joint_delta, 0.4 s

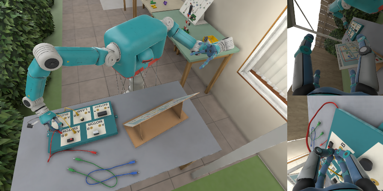R joints 13 123 -111 91 65 63 -100, 115 -735 82, 71 -2 -70, -48 72 -50, 3, tips 0 -10 120, 3 0 121, 0 6 123, -14 0 121. L joints 57 32 -10 90 125 -81 19, 454 89 361, -28 -96 -7, -86 28 -42, 126, tips 0 73 123, 73 0 123, 0 -73 123, -73 0 123. Torso joints 369. Base. Camera 683 -640 880, -40 44 -80, 71 70 3

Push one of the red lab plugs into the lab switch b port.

R512518512557530435427497t500511493i478500482m500475481r522500485
